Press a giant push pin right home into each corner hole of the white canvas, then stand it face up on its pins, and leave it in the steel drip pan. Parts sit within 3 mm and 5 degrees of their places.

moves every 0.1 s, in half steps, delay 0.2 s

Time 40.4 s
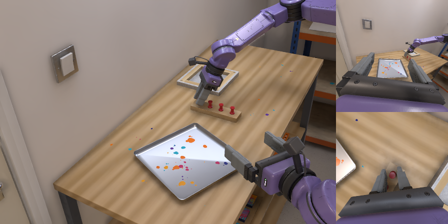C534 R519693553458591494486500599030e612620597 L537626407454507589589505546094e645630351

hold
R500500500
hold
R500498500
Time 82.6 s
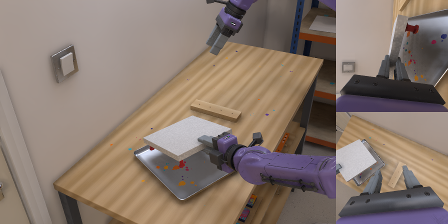C534 R530634542450587495490500600058e619595601 L517672465445528578516596477017e592612366

L500538502500500500513
L502524500
L502518498500500500517
L504514497
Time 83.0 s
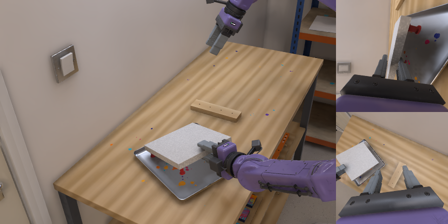C534 R530634542450587495490500600058e619595601 L517680466445528578516596477031e589615369

L502516498500500500522
L502516498
L502514498500500500522
L502512498
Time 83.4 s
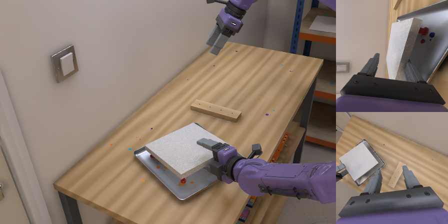C534 R530634542450587495490500600058e619595601 L517683465445528578516596477068e589616370

L502508498
L502506500
L502502500
hold
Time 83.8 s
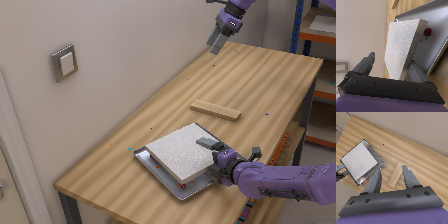C534 R530634542450587495490500600058e619595601 L518684465445528578516596477090e588617370

hold
L515492480
L531482459
L540466444
L540450444500500500503
